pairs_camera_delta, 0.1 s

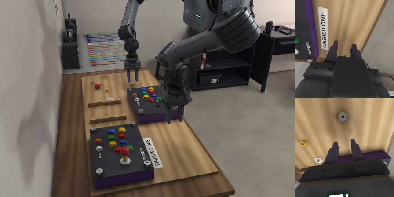R -92 -117 1605, 0 89 46, 97 -12 22, 37. L 109 83 1087, 0 89 46, 97 -12 22, 40. Base. Camera 720, 0 -89 -46

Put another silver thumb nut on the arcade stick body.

R: position x=-8 y=-13 z=+49 rotation rx=+0.1 ry=-0.1 rz=+0.1 | L: position x=+0 y=+0 z=+0 rotation rx=-0.1 ry=+0.0 rz=+0.0 | base forward=+0 left=+0 turn_left=+0.0
